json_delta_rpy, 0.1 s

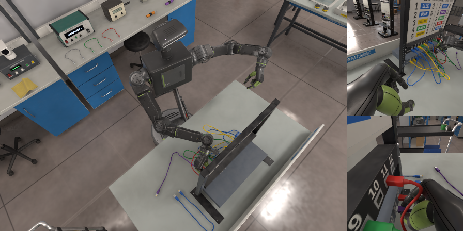R 670 -84 104, 62 9 -78, 11 -99 -3, 0, tips 10 38 122, 15 60 126, 6 45 63, -10 43 56, -22 42 51. L 329 421 285, -11 -63 -77, -99 17 0, 14, tips 15 -26 124, 15 -67 126, 7 -44 74, -10 -40 66, -21 -39 60. Base. Camera 860 -320 1322, -47 18 -87, 45 89 -6

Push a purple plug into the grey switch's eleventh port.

{"right": {"position": {"x": 2.0, "y": 0.7, "z": -0.6}, "rotation": {"roll": 0.0, "pitch": -0.1, "yaw": 0.0}}, "left": {"position": {"x": -0.4, "y": 0.1, "z": 0.0}}}
